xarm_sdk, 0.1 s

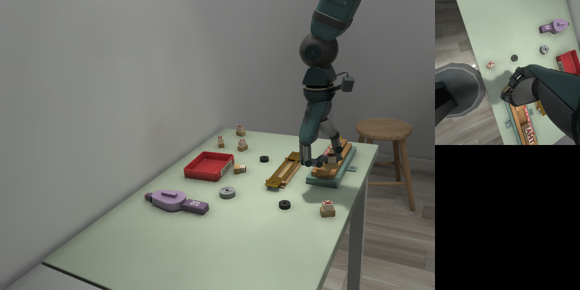R 345 -73 98, -58 -20 -79, 74 28 -62, 10, tips 17 48 122, 23 71 98, 5 75 104. Base. Camera 313 731 473, 33 -86 -39, -94 -32 -10
arm.set_servo_cartesian([344.9, -72.6, 97.7, -141.9, -0.7, 109.9])
arm.set_gripper_position(89)
arm.move_thumb(16.9, 47.8, 122.1)
arm.move_index(22.9, 70.9, 98.3)
arm.move_middle(4.7, 74.7, 104.3)
base.move(0.0, 0.0, 0.0)

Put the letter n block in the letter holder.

arm.set_servo_cartesian([352.7, -123.3, 99.5, -139.7, -2.0, 100.4])
arm.set_gripper_position(0)
arm.move_thumb(18.0, 62.2, 115.3)
arm.move_index(22.7, 68.5, 98.2)
arm.move_middle(4.7, 72.9, 103.9)
base.move(-0.1, 0.0, 0.0)
